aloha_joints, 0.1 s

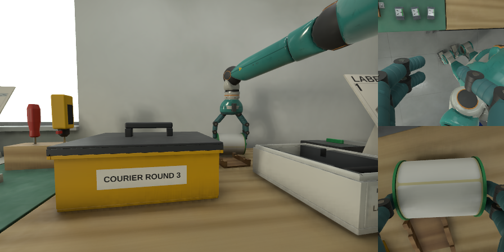R joints 126 86 -107 67 -74 75 -52, 601 -512 82, 12 -8 -99, -54 -84 1, 104, tips 0 -62 145, 12 59 146, -12 59 147. L joints 61 138 12 102 -22 103 -78, 292 269 405, 10 -27 -96, -47 -86 19, 41, tips 0 29 146, 12 -28 147, -12 -28 147. Torso joints 362. Base. Head -32 3. Camera 170 -48 151, 85 -52 -5, -52 -85 0
[1.060, 2.405, 0.203, 1.788, -0.390, 1.790, -1.362, 0.32, 0.000, 0.029, 0.146, 0.012, -0.028, 0.147, -0.012, -0.028, 0.147, 2.196, 1.494, -1.866, 1.177, -1.288, 1.308, -0.915, 0.82, 0.000, -0.062, 0.145, 0.012, 0.059, 0.146, -0.012, 0.059, 0.147, 0.362, 0.000, 0.000, 0.000, -0.550, 0.052]

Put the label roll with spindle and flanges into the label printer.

[1.060, 2.404, 0.203, 1.788, -0.390, 1.790, -1.362, 0.32, 0.000, 0.030, 0.146, 0.012, -0.028, 0.147, -0.012, -0.028, 0.147, 2.197, 1.494, -1.866, 1.178, -1.288, 1.309, -0.913, 0.65, 0.000, -0.043, 0.147, 0.012, 0.043, 0.147, -0.012, 0.044, 0.148, 0.362, 0.000, 0.000, 0.000, -0.550, 0.052]
